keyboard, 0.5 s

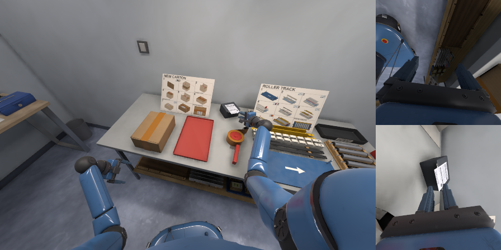R 383 598 681, -21 41 89, -10 -91 40, 24. L -364 716 309, 37 90 23, 14 -30 94, 94. Base. Camera 703, 0 72 70, 100 0 0

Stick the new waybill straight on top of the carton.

R> a11 f18 w41 q1
